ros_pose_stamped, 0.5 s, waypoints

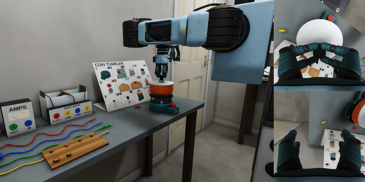R 459 -297 273, 0 0 -100, 0 100 0, 112, tips 19 -66 131, 19 66 131, -19 66 131, -19 -66 131. L 404 -60 178, 0 0 -100, -36 93 0, 3, tips 19 10 109, 19 -9 108, -19 -9 108, -19 10 108. Base. Camera -31 717 321, 60 -77 -23, -79 -62 -1
right_pose: {position: {x: 0.4587, y: -0.2972, z: 0.2729}, orientation: {x: 0.000, y: -1.000, z: -0.001, w: 0.001}}
right_gripper: {position: 0.1117}
right_thumb: {thumb_x: 0.0186, thumb_y: -0.0659, thumb_z: 0.1311}
right_index: {index_x: 0.0186, index_y: 0.0657, index_z: 0.1312}
right_middle: {middle_x: -0.0186, middle_y: 0.0657, middle_z: 0.1312}
right_ring: {ring_x: -0.0186, ring_y: -0.0657, ring_z: 0.1312}
left_pose: {position: {x: 0.4042, y: -0.0598, z: 0.1776}, orientation: {x: 0.185, y: -0.983, z: 0.001, w: 0.002}}
left_gripper: {position: 0.0028}
left_thumb: {thumb_x: 0.0189, thumb_y: 0.0097, thumb_z: 0.1086}
left_index: {index_x: 0.0186, index_y: -0.0093, index_z: 0.1084}
left_middle: {middle_x: -0.0186, middle_y: -0.0090, middle_z: 0.1080}
left_ring: {ring_x: -0.0186, ring_y: 0.0099, ring_z: 0.1082}
base: {forward: 0.0000, left: 0.0000, turn_left: 0.000}

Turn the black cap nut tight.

right_pose: {position: {x: 0.4588, y: -0.2967, z: 0.2729}, orientation: {x: 0.000, y: -1.000, z: 0.000, w: 0.001}}
left_pose: {position: {x: 0.4045, y: -0.0601, z: 0.1770}, orientation: {x: 0.245, y: -0.969, z: 0.000, w: 0.002}}
left_gripper: {position: 0.0201}
left_thumb: {thumb_x: 0.0189, thumb_y: 0.0180, thumb_z: 0.1092}
left_index: {index_x: 0.0186, index_y: -0.0187, index_z: 0.1092}
left_middle: {middle_x: -0.0186, middle_y: -0.0190, middle_z: 0.1088}
left_ring: {ring_x: -0.0186, ring_y: 0.0178, ring_z: 0.1092}
base: {forward: 0.0001, left: 0.0005, turn_left: 0.000}
